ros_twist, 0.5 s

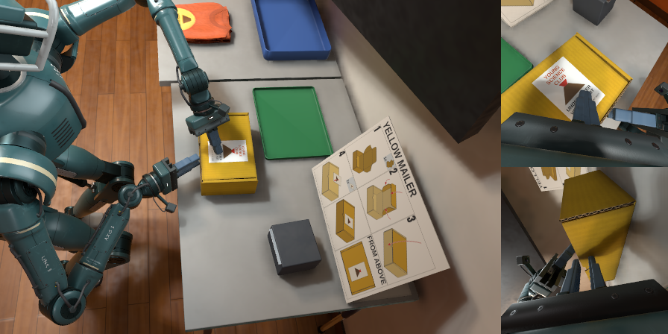R 447 -54 71, 85 52 1, 1 0 -100, 16. L 515 -32 94, 30 -51 -81, -86 -51 0, 0. Base. Camera 427 -673 1060, 16 51 -85, 99 -11 12

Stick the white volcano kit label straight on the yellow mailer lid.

right_twist: {linear: {x: 0.000, y: 0.000, z: 0.000}, angular: {x: 0.00, y: 0.00, z: 0.00}}
right_gripper: {position: 0.016}
left_twist: {linear: {x: -0.028, y: 0.000, z: -0.001}, angular: {x: 0.00, y: 0.00, z: 0.00}}
left_gripper: {position: 0.000}
cmd_vel: {linear: {x: 0.000, y: 0.000}, angular: {z: 0.000}}
